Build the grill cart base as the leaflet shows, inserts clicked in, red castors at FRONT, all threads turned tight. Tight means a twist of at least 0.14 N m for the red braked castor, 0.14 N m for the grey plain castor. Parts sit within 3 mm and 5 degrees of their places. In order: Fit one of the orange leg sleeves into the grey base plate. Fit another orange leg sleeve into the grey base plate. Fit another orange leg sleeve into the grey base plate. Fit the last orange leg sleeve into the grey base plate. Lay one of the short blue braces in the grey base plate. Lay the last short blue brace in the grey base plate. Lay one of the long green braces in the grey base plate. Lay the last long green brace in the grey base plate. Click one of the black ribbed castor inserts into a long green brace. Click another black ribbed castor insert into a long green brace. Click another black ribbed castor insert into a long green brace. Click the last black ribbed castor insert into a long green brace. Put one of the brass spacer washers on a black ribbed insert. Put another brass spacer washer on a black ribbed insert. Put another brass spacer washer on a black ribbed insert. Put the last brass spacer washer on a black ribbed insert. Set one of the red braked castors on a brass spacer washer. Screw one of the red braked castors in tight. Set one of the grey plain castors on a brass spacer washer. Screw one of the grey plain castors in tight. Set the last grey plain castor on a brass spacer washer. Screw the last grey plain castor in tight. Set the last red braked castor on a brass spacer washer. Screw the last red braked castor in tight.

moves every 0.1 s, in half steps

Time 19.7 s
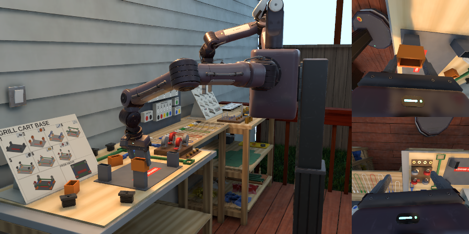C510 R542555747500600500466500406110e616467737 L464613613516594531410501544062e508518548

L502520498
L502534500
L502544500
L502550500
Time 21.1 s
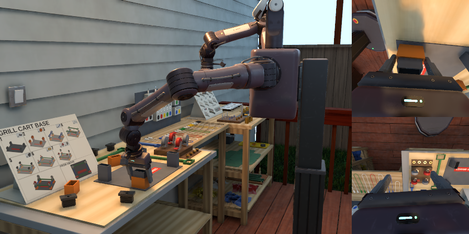C510 R542555747500600500466500406110e616467737 L464631613516594531410501544077e506526553

L502478498
L502456498
L502438498
L502430502
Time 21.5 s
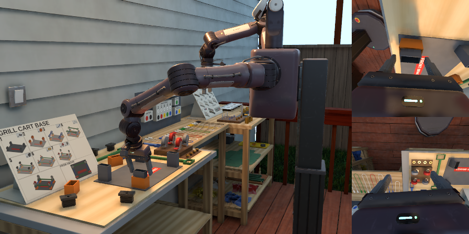C510 R542555747500600500466500406110e616467737 L464621613516594531410500544077e507522550

L493430516496498504500
L484434533490494505500
L475450550483490507500
L470468558481490509500
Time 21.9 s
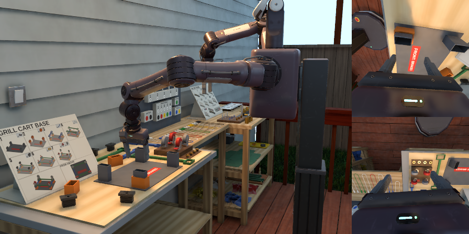C510 R542555747500600500466500406110e616467737 L459608622510597523408500539077e505515555

L477486549483492507500
L486496529490494503500
L495500512496496502500
hold
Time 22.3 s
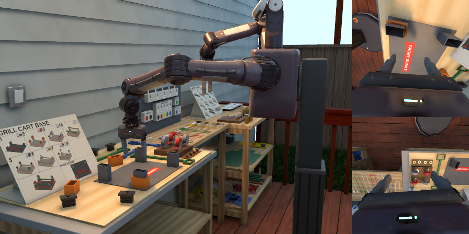C510 R542556747500600500466500406110e616467737 L456607628507598516406500535077e503514566

hold
hold
hold
B505504502
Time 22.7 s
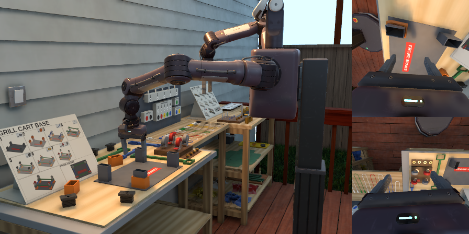C510 R542555747500600500466500406110e616467737 L456607628506598517406500535077e503514566

B513510506
B522518511
B530524515
B537530518
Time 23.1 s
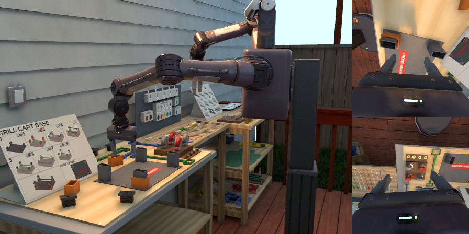C510 R524556740500600500470500405110e601467734 L443607617506598517405500532077e494515560

B541533520
B542534521
B542534521
B540533520
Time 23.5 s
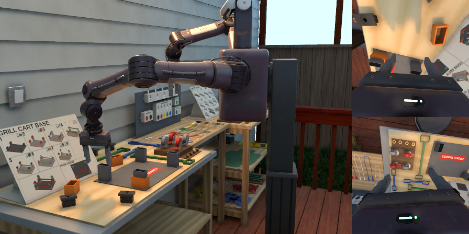C510 R497556727500600500475500403110e573467725 L423608600505598517404500526077e476514543

B535529518
B530524515
B523518511
B514511507
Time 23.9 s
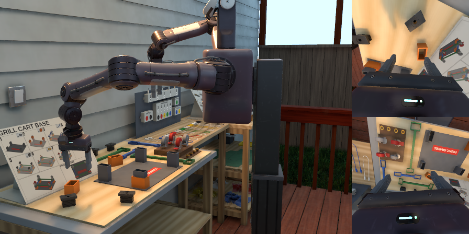C510 R475555715500600500480500402110e552467717 L407608585504598518402500522077e463514531

B505504503
hold
hold
hold
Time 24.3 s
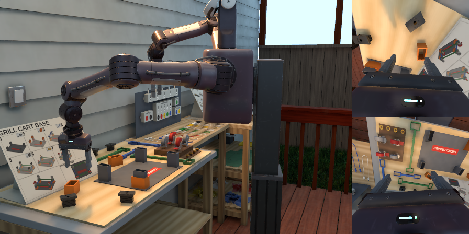C510 R475555715500600500480500402110e550467716 L408607584504598517402500521077e462514529

hold
hold
hold
hold
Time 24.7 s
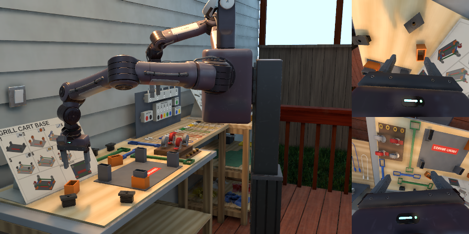C510 R474556714500600500481500402110e549467716 L406608584504598517402500521077e462514530

hold
hold
hold
hold
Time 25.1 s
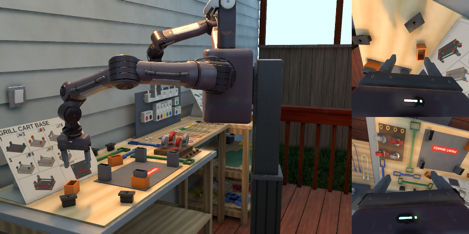C510 R474555715500600500480500402110e549467716 L407607584504598517402500521077e462514530

hold
hold
hold
hold
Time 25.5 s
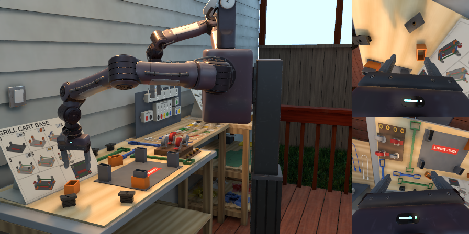C510 R474555714500600500481500402110e549467716 L407607584504598517402500521077e462514530

hold
L491516513494496502485
L478536529488492503500
L467552540482490503500
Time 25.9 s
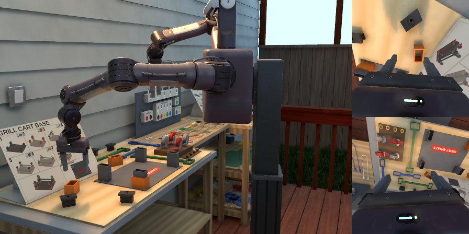C510 R474555714500600500480500402110e549467716 L404611587503599513402500518073e460517537

L463558546480488503500
L473548538484492503500
L487532521490496503500
L495516508496496504500
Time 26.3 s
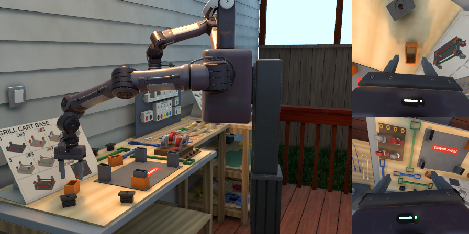C510 R474556715500600500480500402110e549467716 L397623596501600500401501512062e459525560

L500508500
hold
hold
hold
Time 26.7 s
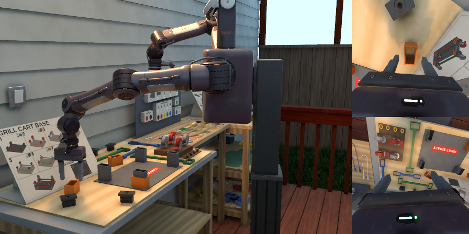C510 R474555714500600500481500402110e549467716 L397623595500600501401500511062e459526562

hold
hold
hold
L506498494
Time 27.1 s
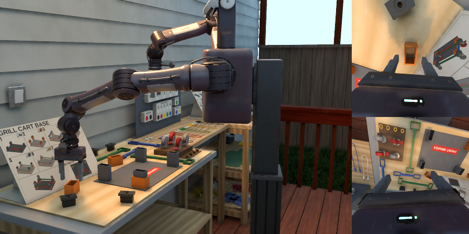C510 R474556715500600500480500402110e549467716 L397623596500600500401500511062e459526561

L507498492
hold
hold
hold
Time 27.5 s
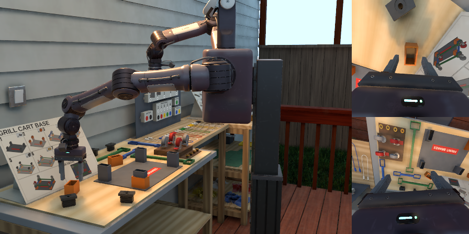C510 R474555715500600500481500402110e549467716 L397623595500600500401500511062e459526560

L504520496498498500500
L502540494498496500500
L504540496
L504526496500498500469
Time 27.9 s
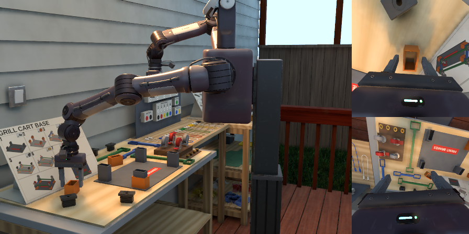C510 R474556715500600500480500402110e549467716 L397631595500600499400500509062e460531565

L504516496
L504508496
hold
hold
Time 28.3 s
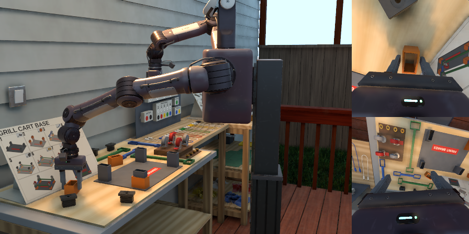C510 R474555715500600500481500402110e549467716 L397633595500600500400500509045e461534567

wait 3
L506498494500500500493
L506498494500500500504
hold
hold
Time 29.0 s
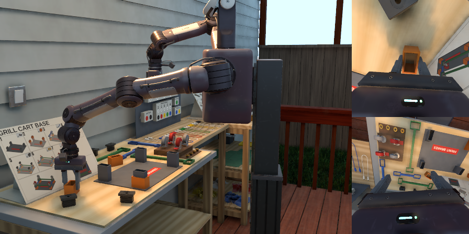C510 R474556715500600500480500402110e549467716 L397633595500600499400500509037e461534567

L506472500500498500500
L506448506500494500500
L507444522502482500500
L507454539500470500500
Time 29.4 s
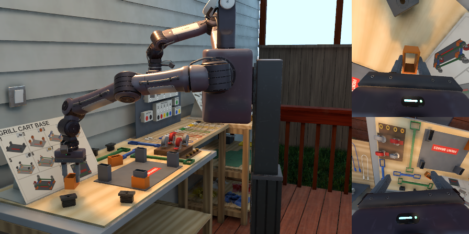C510 R474555714500600500481500402110e549467716 L397624598500600500400500502037e460528565

L507462549500464500500
L506466553500464500500e521502570
L509470549500464500500e523504572
L509468547500464500500e528504566
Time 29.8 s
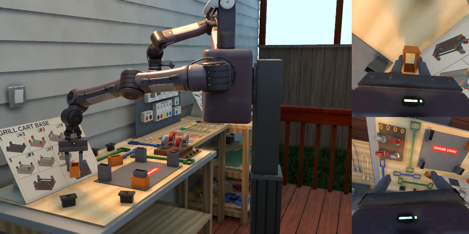C510 R474556715500600500480500402110e549467716 L397617610501600500403500474037e463528579

L513470543500464500500e521496548
L519472539500464502500e509484523
L528480534502464502500e500480500
L534484528502462500500e495480492
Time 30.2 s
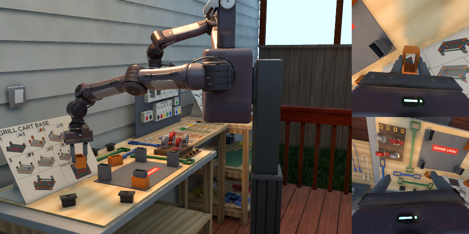C510 R474555715500600500481500402110e549467716 L400612620500600500414500448037e465525584

L545490523500462498500e491482483
L553494522500464500500
L557494520500464500500
L559496516500464500500
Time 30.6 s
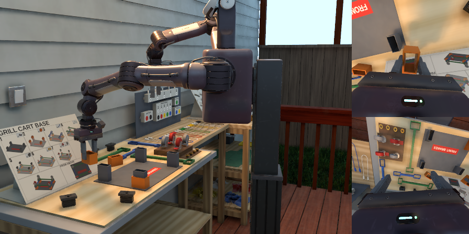C510 R474556715500600500481500402110e549467716 L408610625500600500430500429037e462520576

L561498516502464500500e490490473
Re490500499 L557498516502466500500e495486484
L541504511500474500500e502494498
L526508506500484498500e502502506
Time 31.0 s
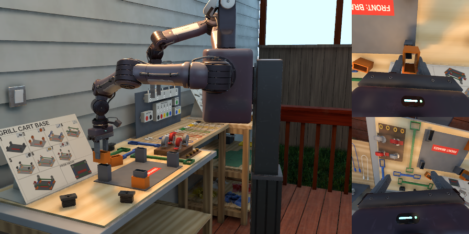C510 R474556715500600500480500402110e549467716 L421611630499600500452500412037e460518571

L512502501500492498500
L510504499500496500500
hold
hold
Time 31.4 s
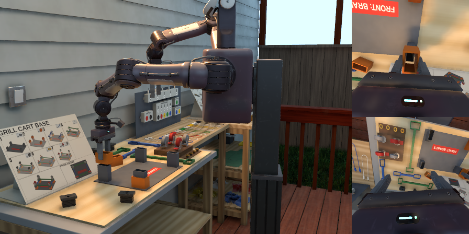C510 R474556715500600500481500402110e549467716 L423612630500600500456500410037e460518570

hold
hold
hold
L500498498
hold
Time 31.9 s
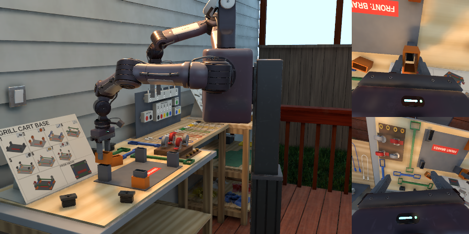C510 R474556715500600500481500402110e549467716 L422612630500600500456500410037e460518571

hold
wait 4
L502502496
L502506496
L502508496
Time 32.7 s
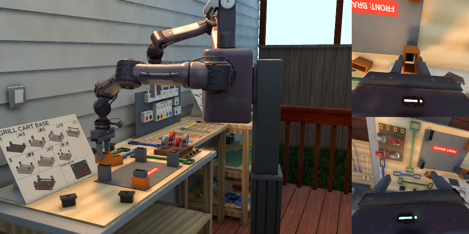C510 R474555715500600500481500402110e549467716 L422612630500600500456500410037e460519571

L502510498
L502516498
L504522498
L504532498
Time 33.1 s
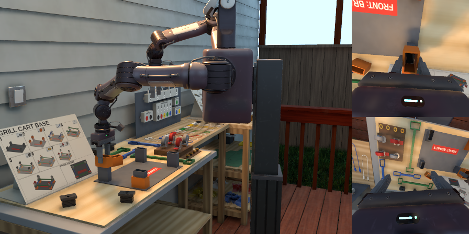C510 R474555715500600500481500402110e549467716 L422616630500600500456500410037e460521572

L502544496
L502550496
L502552496
L502540498
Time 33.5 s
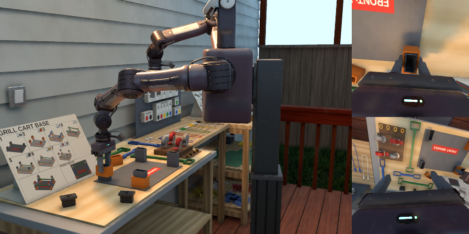C510 R474556715500600500480500402110e549467716 L422628630500600500456500410037e462528574

L502524498500500500515
L502512496
L502506496
hold
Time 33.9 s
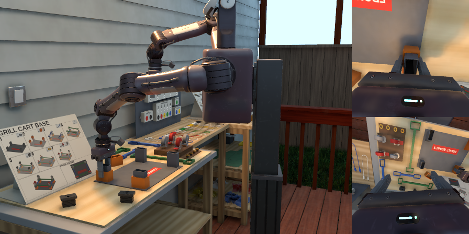C510 R474555715500600500481500402110e549467716 L422632630500600500456500410037e463531576

hold
hold
L504498498
hold
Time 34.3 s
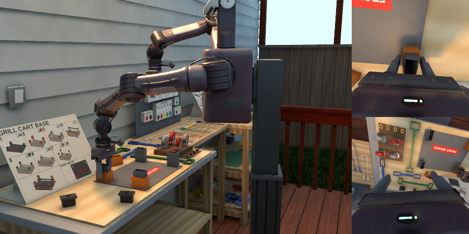C510 R474556715500600500481500402110e549467716 L422632630500600500456500410052e463531576

hold
hold
L502474496
L502446496
L502426494e493454485
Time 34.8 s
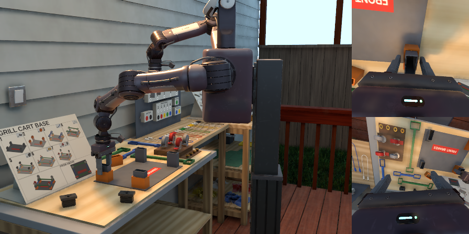C510 R474556715500600500480500402110e549467716 L422626630500600500456500410052e462527574

L505420490e491448479
Re490500497 L511428461
L517442429e485464419
L518456409e490466403
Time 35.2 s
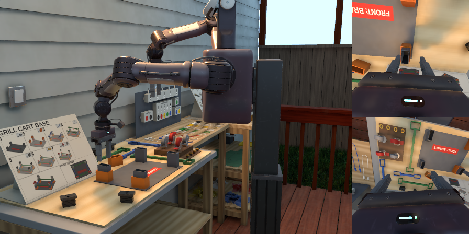C510 R474555715500600500481500402110e549467716 L424610623500600500456500410052e459516561

L523474399e500462404
L523474399e508464404
L525476399500500500500
L523476401
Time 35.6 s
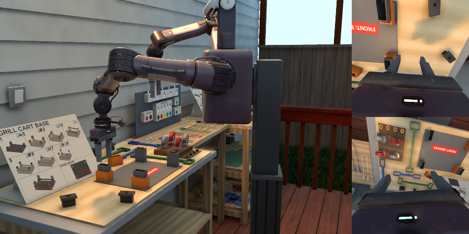C510 R474555714500600500481500402110e549467716 L429605601499600500456500410052e460509538

L523474401
L523474399
L523476399e540484416
L521474399
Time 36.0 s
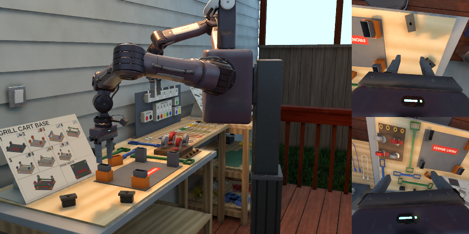C510 R474555714500600500481500402110e549467716 L433599579499600501456500410052e468506517

L523474401
L523476403
L520478409e554488441
L517488429e541488463
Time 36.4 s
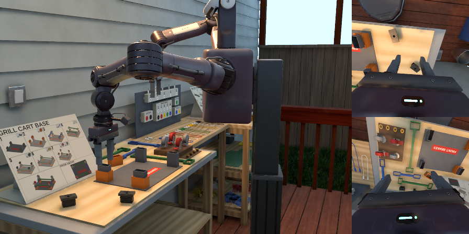C510 R474555714500600500481500402110e549467716 L437594560499600501456500410052e481504501

L511498455e526498476
L505502478
hold
hold
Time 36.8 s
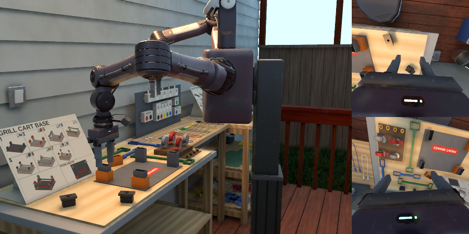C510 R474555714500600500480500402110e549467716 L439594551500600500456500410052e485504497

hold
hold
hold
L504498500
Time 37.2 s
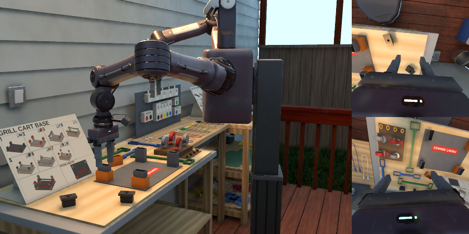C510 R474555714500600500481500402110e549467716 L439594551500600500456500410052e485504497

hold
hold
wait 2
R504498502
R506498506498502502500
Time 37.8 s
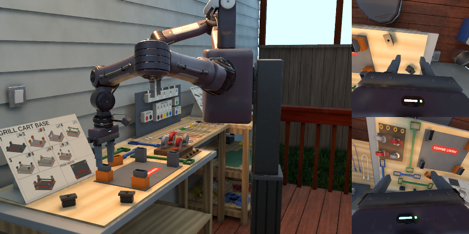C510 R474555715500600500480500402110e549467716 L439594551500600500456500410052e485504497

R507496513496506504500
R509496517496508506500
R511496519495508508500e523508510
R513498521493508510500e527510510
